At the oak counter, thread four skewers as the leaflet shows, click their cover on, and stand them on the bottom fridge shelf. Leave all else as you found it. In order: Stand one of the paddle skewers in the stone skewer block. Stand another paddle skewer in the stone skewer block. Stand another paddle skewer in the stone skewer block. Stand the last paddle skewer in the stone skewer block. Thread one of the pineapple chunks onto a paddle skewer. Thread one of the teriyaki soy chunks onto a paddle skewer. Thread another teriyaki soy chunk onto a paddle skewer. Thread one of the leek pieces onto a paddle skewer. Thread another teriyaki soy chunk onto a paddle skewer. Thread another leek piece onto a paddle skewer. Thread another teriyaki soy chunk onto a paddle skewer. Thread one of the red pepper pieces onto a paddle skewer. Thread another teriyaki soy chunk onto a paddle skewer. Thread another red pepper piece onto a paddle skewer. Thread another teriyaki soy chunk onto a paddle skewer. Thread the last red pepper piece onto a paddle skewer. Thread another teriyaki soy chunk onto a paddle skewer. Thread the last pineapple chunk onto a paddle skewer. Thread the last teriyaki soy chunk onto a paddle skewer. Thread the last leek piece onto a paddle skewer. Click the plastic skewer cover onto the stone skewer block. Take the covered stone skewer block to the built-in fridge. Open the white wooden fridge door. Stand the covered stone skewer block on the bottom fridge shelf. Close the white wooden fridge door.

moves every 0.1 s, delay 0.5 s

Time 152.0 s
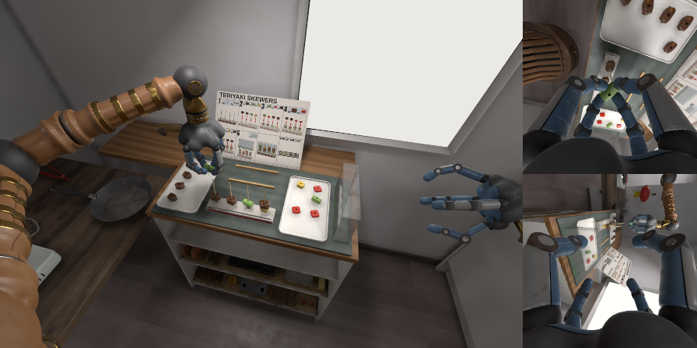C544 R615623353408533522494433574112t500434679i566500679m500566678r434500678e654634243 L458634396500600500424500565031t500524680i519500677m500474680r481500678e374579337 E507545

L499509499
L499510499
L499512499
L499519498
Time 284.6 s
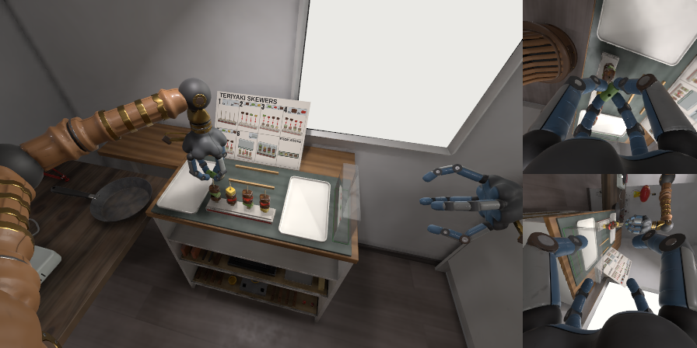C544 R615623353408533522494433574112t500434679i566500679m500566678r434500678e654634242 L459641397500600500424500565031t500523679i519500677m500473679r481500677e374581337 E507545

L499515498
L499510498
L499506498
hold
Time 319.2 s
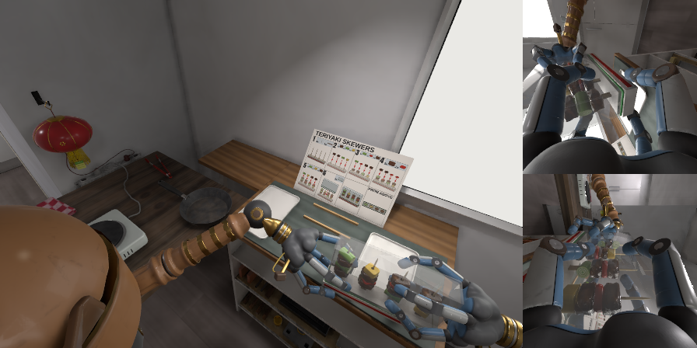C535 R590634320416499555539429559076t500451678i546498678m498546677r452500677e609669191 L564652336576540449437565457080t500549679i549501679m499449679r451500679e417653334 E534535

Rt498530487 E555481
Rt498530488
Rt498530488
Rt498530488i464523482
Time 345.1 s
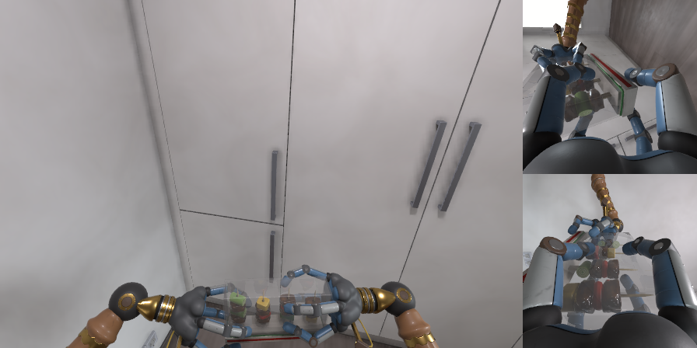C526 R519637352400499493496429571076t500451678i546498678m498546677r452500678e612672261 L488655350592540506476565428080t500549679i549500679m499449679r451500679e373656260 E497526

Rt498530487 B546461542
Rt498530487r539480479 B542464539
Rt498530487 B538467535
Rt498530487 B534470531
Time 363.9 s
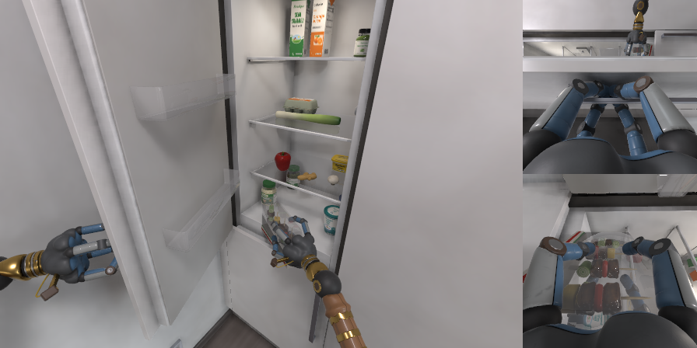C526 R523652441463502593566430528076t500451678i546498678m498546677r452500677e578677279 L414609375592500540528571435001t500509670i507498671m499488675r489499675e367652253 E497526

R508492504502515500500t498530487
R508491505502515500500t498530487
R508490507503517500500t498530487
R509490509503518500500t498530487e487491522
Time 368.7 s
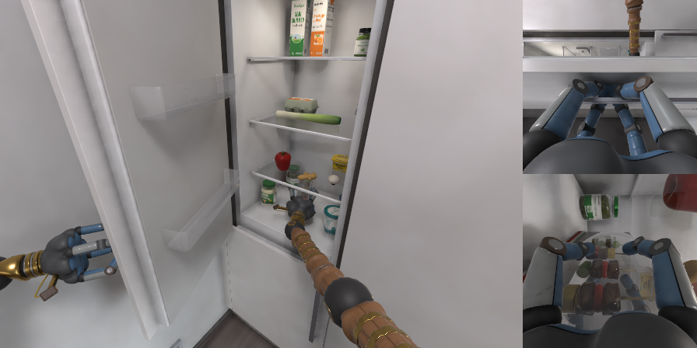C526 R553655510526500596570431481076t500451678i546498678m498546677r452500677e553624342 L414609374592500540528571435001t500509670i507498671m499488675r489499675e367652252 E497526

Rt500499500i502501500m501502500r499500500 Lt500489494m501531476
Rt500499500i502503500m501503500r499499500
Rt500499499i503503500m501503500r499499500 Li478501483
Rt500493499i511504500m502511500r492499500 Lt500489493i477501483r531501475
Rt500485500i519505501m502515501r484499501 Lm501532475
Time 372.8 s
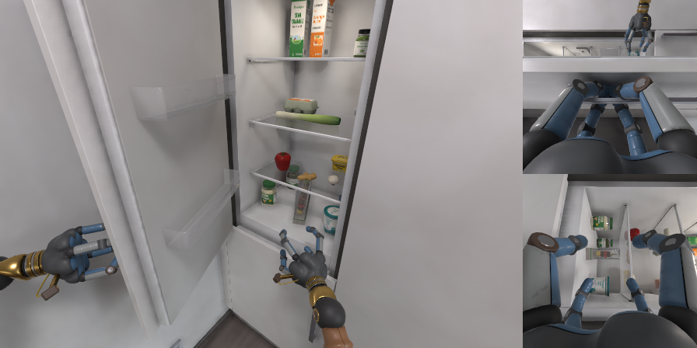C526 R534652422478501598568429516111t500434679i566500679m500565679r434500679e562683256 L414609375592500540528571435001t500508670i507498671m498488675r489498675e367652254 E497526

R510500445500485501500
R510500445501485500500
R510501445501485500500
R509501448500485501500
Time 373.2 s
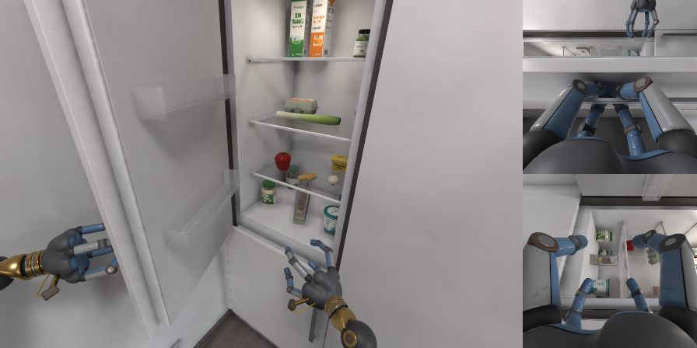C526 R536652402461500592565429528111t500434679i566500679m500565679r434500679e564684240 L414609375592500540528571435001t500508670i507498671m498488675r489498675e367652254 E497526

R508501451500485501500
R508501456501487501500
R507501462501489501500
R505500468500490500500
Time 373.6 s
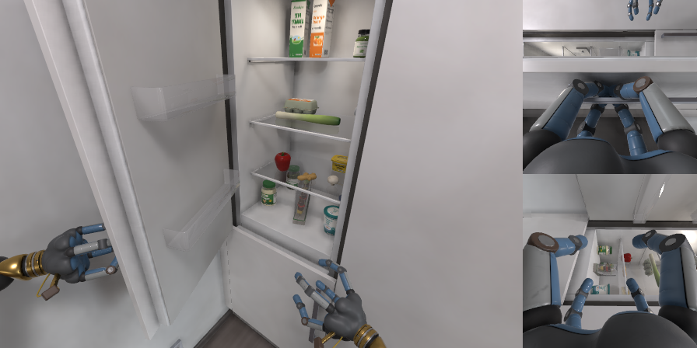C526 R541653378443501582557429540111t500434679i566500679m500565679r434500679e567682223 L414609376592500540528571435001t500508670i507498671m498488675r489498675e367652254 E497526

R504500474500492500500
R503501481500494501500
R502501488500496501500
R501500493500497501500
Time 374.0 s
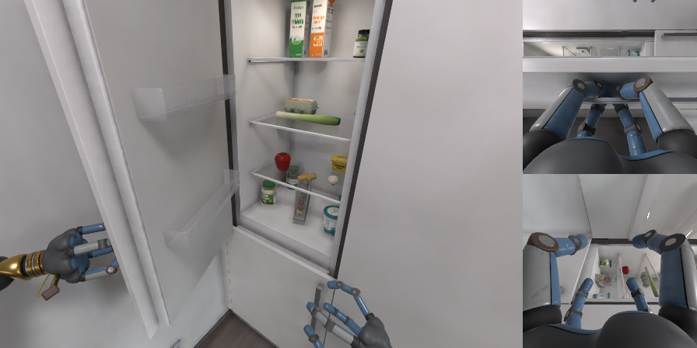C526 R544653358429500570550429550111t500434679i566500679m500565679r434500679e568679212 L414609376592500540528571435001t500508670i507498671m498488675r489498675e367652254 E497526

hold
hold
R500499499500500500500
hold
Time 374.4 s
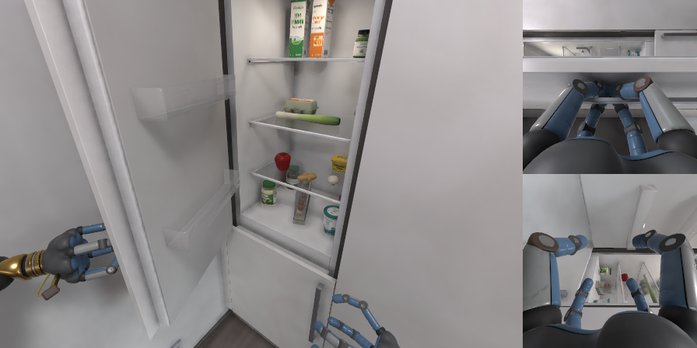C526 R546653348423500563545429554111t500434679i566500679m500565679r434500679e569678207 L414609376592500540528571435001t500508670i507498671m498488675r489498675e367652254 E497526

R500499498 L498498493
L503498492
L509498490
L516498488
L523498486500498501500
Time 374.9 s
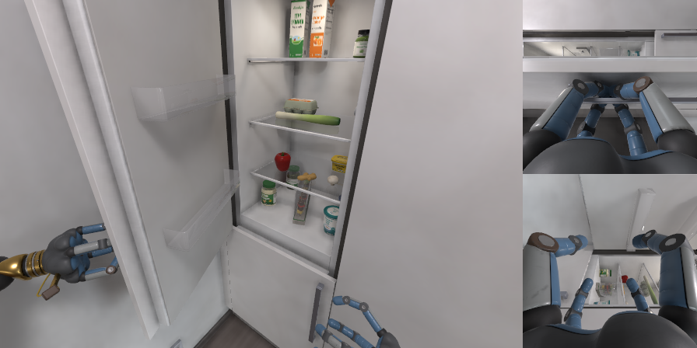C526 R546653348422500562544429555111t500434679i566500679m500565679r434500679e569678207 L414609376592500540528571435001t500508670i507498671m498488675r489498675e367652254 E497526

L530498485e511512489
L536498484500498500500e513513490
L544498484500498500500e517515491
L550498485500498500500e519516494
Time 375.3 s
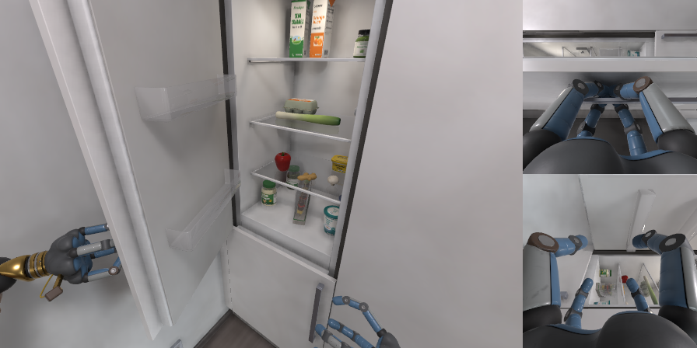C526 R546653348422500562544429555111t500434679i566500679m500565679r434500679e569678207 L417609375592500540529571435001t500508670i507498671m498488675r489498675e368653254 E497526

L554498487500498500500e520515497
L555498489500498501500e519513500
L556498492500498501500e518511504
L557498494500499500500e516509508
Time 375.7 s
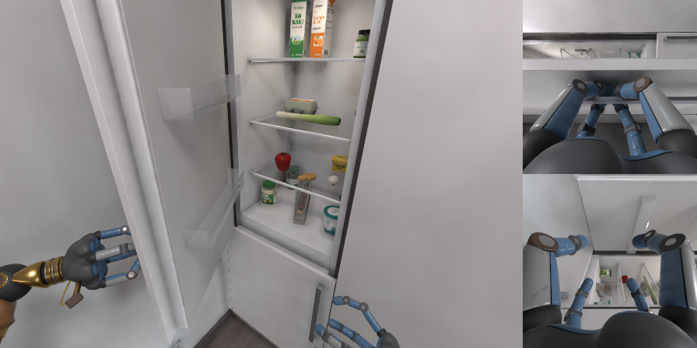C526 R546653348422500562544429555111t500434679i566500679m500565679r434500679e569678207 L431609372590500543531571437001t500508670i507498671m499488675r490499675e373658250 E497526

L558498497500499501500e513506512
L558498499500499501500r531501475e511503517
L558499502500500501500
L558499505500500501500
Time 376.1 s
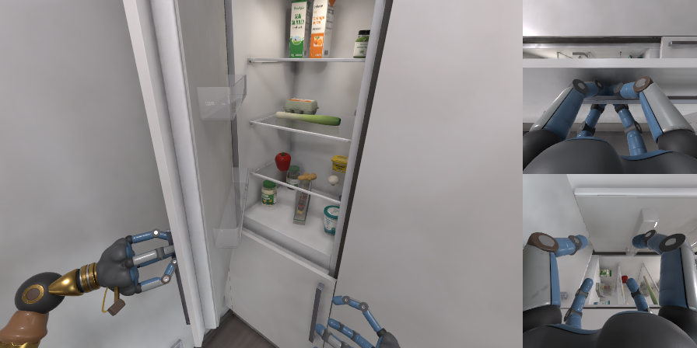C526 R546653348422500562544429555111t500434679i566500679m500565679r434500679e569678208 L453609370588500548534571438000t500508670i507498671m499488675r490499675e382665249 E497526

L558499508500501502500
L558499510501502502500m501532475
L557500513501502502500r530501476e506491541
L556500515501503503500t500486492r530500478e505488545
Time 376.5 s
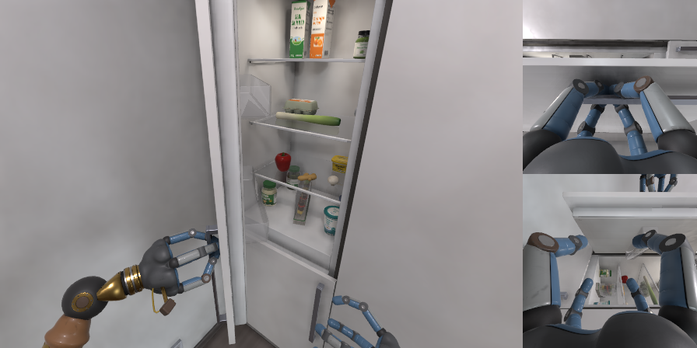C526 R546653348422500562544429555111t500434679i566500679m500565679r434500679e569678208 L476608372585499553538570440001t500509670i507498671m499489675r490499674e390669253 E497526

L554500517501504503500e505485548
L552500519500505503500e504482549
L549500521500505504500i475498481r528500480e502479551
L547500522e501476551
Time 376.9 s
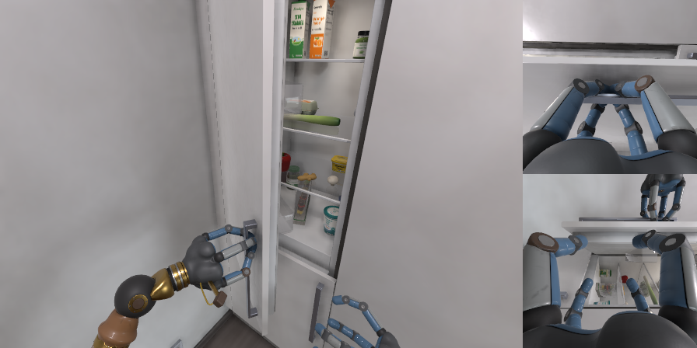C525 R546653348422500562544429555111t500434679i566500679m500565679r434500679e569678209 L498608378581498558543569442002t500511670i508500671m499490674r490500673e400672263 E497526

L544500523501506504500i474499481m500530478r529500479e500475550
L540500523501505504500
L535500524
L532500523501505504500
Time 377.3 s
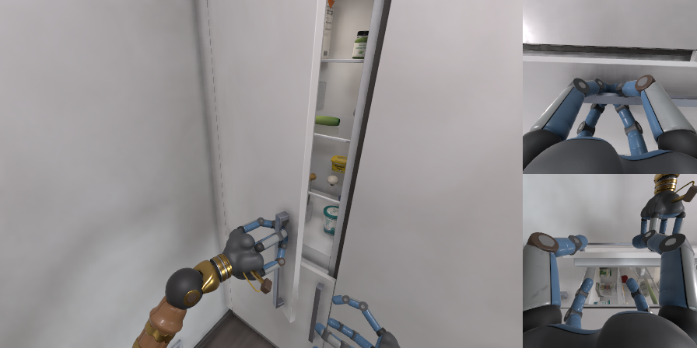C525 R546653349422500562544429555111t500434679i566500679m500565679r434500679e569678209 L519608387578498563547568444002t500512671i508501672m500490673r491500673e411672277 E497526

L528500522501503503500
L524501521
L521501520500503502500t500482489i474498478r529499478
L519500519
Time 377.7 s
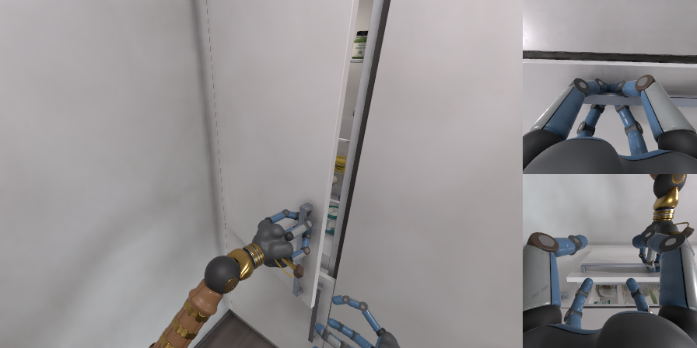C525 R546653349422500562544429555111t500434679i566500679m500565679r434500679e568678209 L536608397577498564547569445003t500513672i508502673m500491673r491501673e419668291 E497526

L516501518501502501500
L513501516501501501500
L510500514
L508500512e498485517
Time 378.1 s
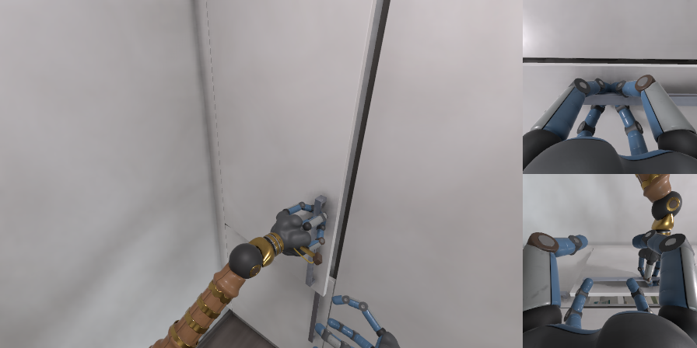C525 R546653349422500562544429555111t500434679i566500679m500565679r434500679e568678209 L548608407577499564546570445003t500514673i509502673m500491673r491501673e426663302 E497526

L506500510e497487514
L504500508500501501500e499490510
L501500505t500481487i473497478e499493507
L499500502e497496505
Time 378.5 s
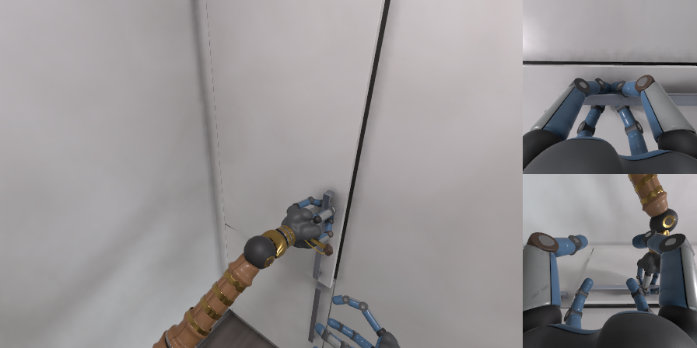C525 R545653348422500562544429555111t500434679i566500679m500565679r434500679e568678209 L555608414576500565546570446003t500514674i509503673m500492672r492502672e431658309 E497526

Le495497504
hold
hold
hold
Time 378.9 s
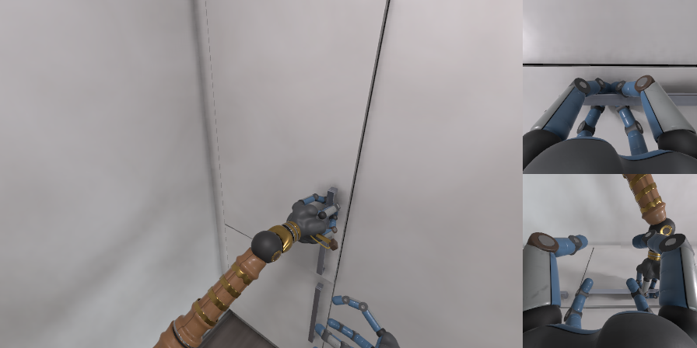C526 R545654348422500562544429555111t500434679i566500679m500565679r434500679e568678208 L560608419576500565546570446003t500515674i509503673m500492672r492502672e434655313 E497526

L498498498500500500500
hold
hold
L496499497
L499498498500500500500
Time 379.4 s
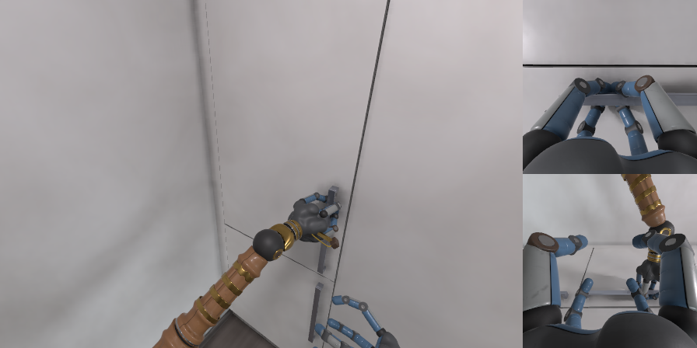C526 R545653348422500562544429555111t500434679i566500679m500565679r434500679e568678208 L560608419576500565546570446003t500515674i509503673m500492672r492502673e434654313 E497526

hold
hold
Li474498478m501527478r528499478
Lt500482487
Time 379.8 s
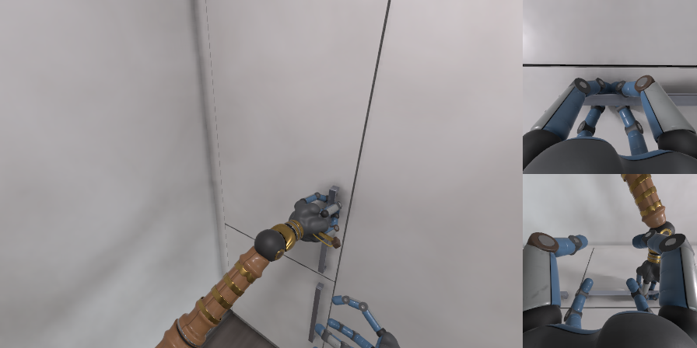C526 R545653348422500562544429555111t500434679i566500679m500565679r434500679e568678208 L561608419576500565547570446003t500515674i509503673m500492672r492502673e436654313 E497526

L499499498500500500500m502526478r527500478
Li475499478
Lt500483487r526501478
Lm503525479r525501479
Lt500491493i486501488m503514488r514502488
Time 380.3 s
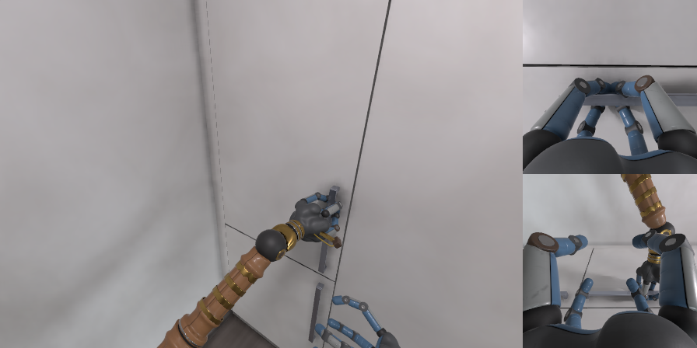C526 R545653348422500562544429555111t500434679i566500679m500565679r434500679e568678208 L561608420575500566547570447003t500514674i509503673m500492672r492502673e437655313 E497526

Lt500501499i500503499m504499499r499504499
Lt500504501i504504501m504495501r495504501
Lt500504501i505504501m504494501r494505501
Lt500503500i504503500m503494501r495504501
Lt500503500i504502500r496503501
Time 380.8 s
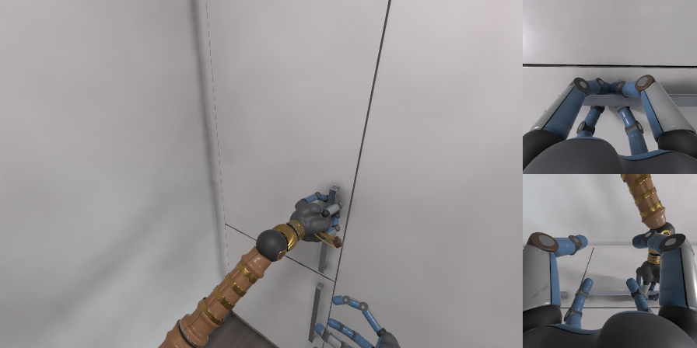C526 R545653348422500562544429555111t500434679i566500679m500565679r434500679e568678208 L561608420575500566548570447003t500515673i509503672m501492671r492502671e437655313 E497526

Lt500509501i512499502m499488503r487500503
Lt500516503i520497504m498477505r477498505
Lt500520504i524496505m496469506r468496506
Lt500513503i518496504m496469506r468495506
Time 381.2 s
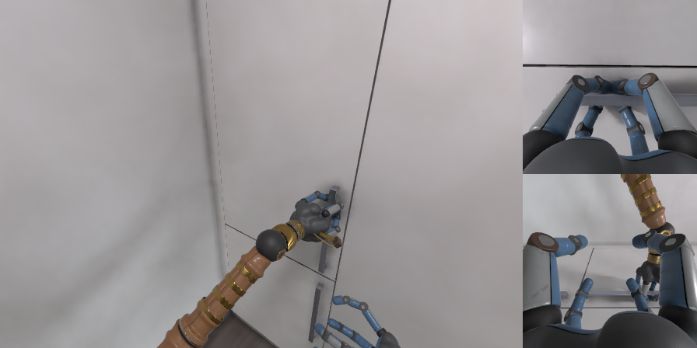C526 R546653348422500562544429555111t500434679i566500679m500565679r434500679e568678208 L561608420575500566547570447012t500519674i513506673m503487672r487504672e437654313 E497526

L499499502m496473506r472495506
Li504498501m496478505r477495505
L497500503500501500500m497482505r481495505
L488501497501502501500i501499500m497484505
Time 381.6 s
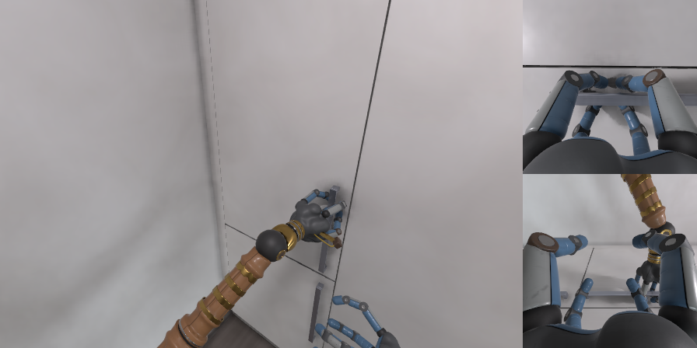C526 R546653348422500562544429555111t500434679i566500679m500565679r434500679e568678208 L562608419575500566547570447037t500532676i527505675m503475674r475504674e437655313 E497526

L479502489501503501500r488496504
L474500480i500498500m500503501r502499501
L472498476t500500501m502513499r514503499
L473497475m503515498r515504498
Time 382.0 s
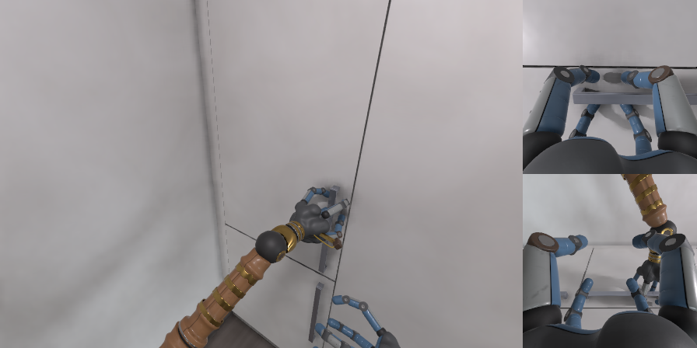C525 R546653349422500562544429555111t500434679i566500679m500565679r434500679e568678209 L561608419575500566547570447065t500541678i541502678m500456677r456500677e437655313 E497526

L475498478m502511498r512503498
L478499481e484508485
L480499484
L482500485
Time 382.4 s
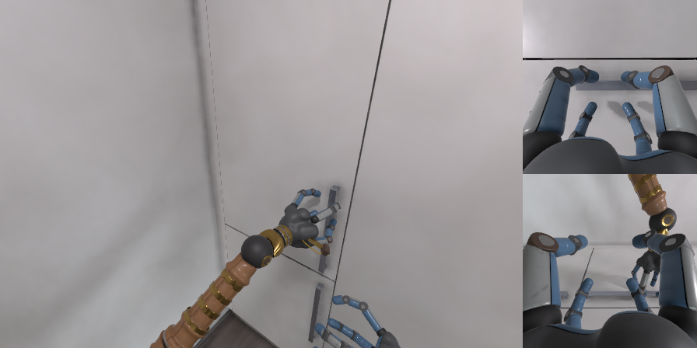C526 R546653348422500562544429555111t500434679i566500679m500565679r434500679e568678208 L550609411576500564546571446074t500541678i541500678m498448681r447497681e429660305 E497526

L485499487
L488499489
L490499491
L493499493
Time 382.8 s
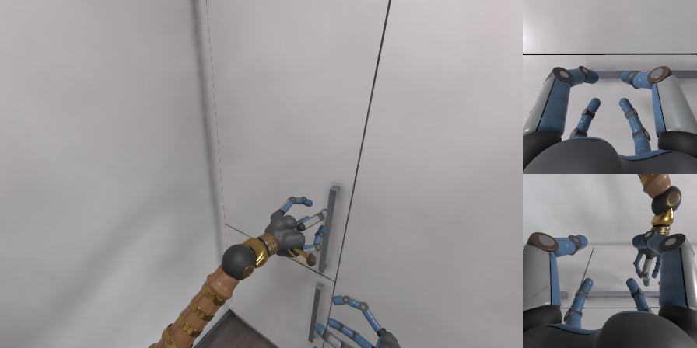C525 R546653348422500562544429555111t500434679i566500679m500565679r434500679e568678209 L542608404576500564546571446063t500541679i541500678m500458679r459500679e424664300 E497526

L495499495
L497499497
L498499498
hold
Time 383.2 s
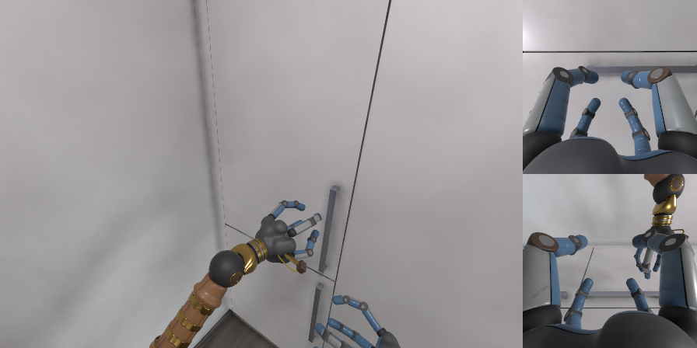C525 R546653348422500562544429555111t500434679i566500679m500565679r434500679e568678209 L536608399577500564545571446063t500541679i541500678m500459679r459500679e421667294 E497526

hold
hold
hold
hold
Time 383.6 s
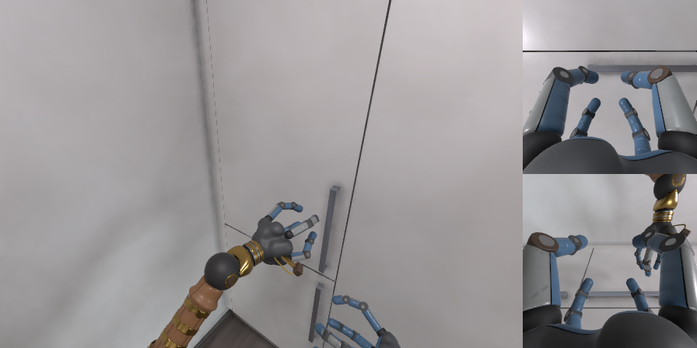C525 R546653348422500562544429555111t500434679i566500679m500565679r434500679e568678209 L534608397577500564545571446063t500541679i541500678m500459679r459500679e420668291 E497526

hold
hold
hold
hold
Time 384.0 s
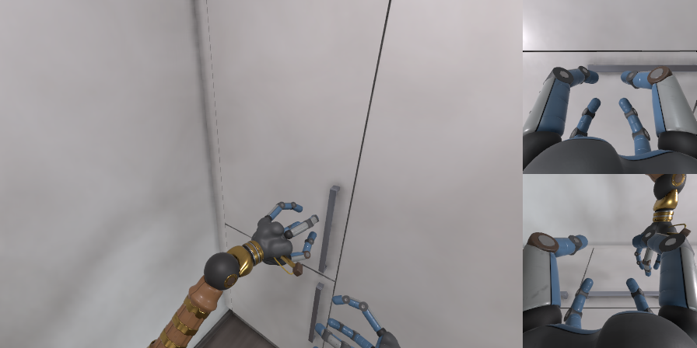C526 R546653348422500562544429555111t500434679i566500679m500565679r434500679e568678209 L534608397577500564545571446063t500541679i541500678m500459679r459500679e420668291 E497526

hold
hold
hold
hold
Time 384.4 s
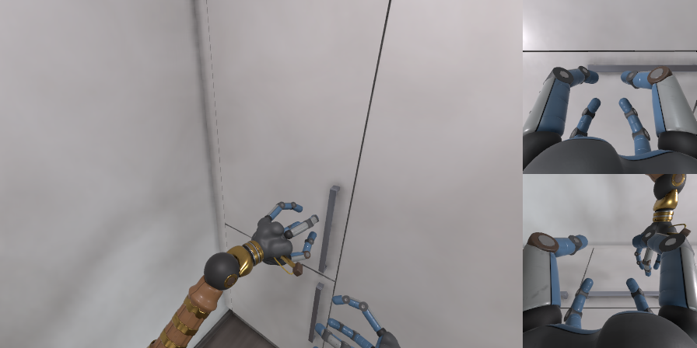C526 R546653348422500562544429555111t500434679i566500679m500565679r434500679e568678209 L534608397577500564545571446063t500541679i541500678m500459679r459500679e420668291 E497526

done
